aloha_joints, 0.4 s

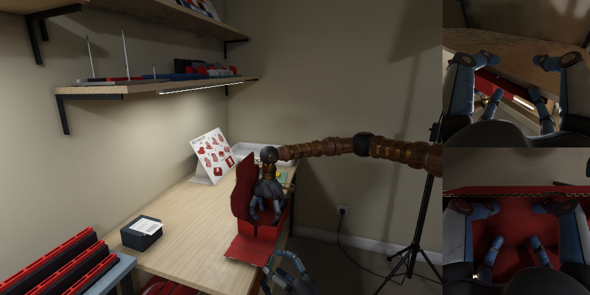R joints 47 84 -93 95 84 -87 -9, 723 -262 821, 1 0 -100, 55 83 1, 97, tips 0 -58 179, 58 0 179, 0 58 179, -58 0 179. L joints 34 57 -136 115 -55 -88 68, 591 -45 752, 95 -31 4, 23 62 -75, 96, tips 0 58 179, 58 0 179, 0 -58 179, -56 1 178. Torso joints 197. Base. Camera 271 629 1439, 60 -75 -29, -79 -61 -4
[0.585, 0.996, -2.379, 2.003, -0.966, -1.537, 1.187, 0.49, 0.000, 0.058, 0.179, 0.058, 0.000, 0.179, 0.000, -0.058, 0.179, -0.056, 0.001, 0.178, 0.828, 1.471, -1.626, 1.657, 1.462, -1.516, -0.152, 0.49, 0.000, -0.058, 0.179, 0.058, 0.000, 0.179, 0.000, 0.058, 0.179, -0.058, 0.000, 0.179, 0.197, 0.000, 0.000, 0.000]

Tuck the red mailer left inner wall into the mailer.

[0.564, 1.131, -2.299, 2.210, -0.685, -1.578, 0.828, 0.49, 0.000, 0.058, 0.179, 0.058, 0.000, 0.179, 0.000, -0.058, 0.179, -0.059, 0.000, 0.179, 0.822, 1.461, -1.638, 1.645, 1.457, -1.512, -0.156, 0.49, 0.000, -0.057, 0.179, 0.061, 0.002, 0.180, -0.001, 0.058, 0.179, -0.066, 0.001, 0.182, 0.196, 0.000, 0.000, 0.000]
